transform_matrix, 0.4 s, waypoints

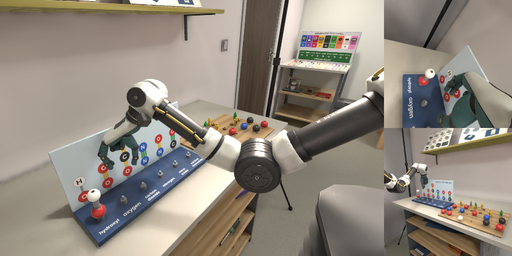R 631 -158 163, 1 0 -100, 88 47 1, 48, tips 14 15 124, 24 78 125, 6 78 125, -10 40 65, -22 40 59. Base. Camera 280 228 520, 29 -84 -46, -95 -32 -2
matrix: -0.471 0.882 0.006 0.631 0.882 0.471 0.004 -0.158 0.000 0.007 -1.000 0.163; gripper: 0.048; thumb: 0.014 0.015 0.124; index: 0.024 0.078 0.125; middle: 0.006 0.078 0.125; ring: -0.010 0.040 0.065; little: -0.022 0.040 0.059
base: 0.000 0.000 0.000

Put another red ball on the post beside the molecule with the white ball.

matrix: -0.264 0.965 -0.001 0.573 0.965 0.264 0.003 -0.301 0.003 0.000 -1.000 0.146; thumb: 0.015 0.015 0.124; little: -0.022 0.039 0.059
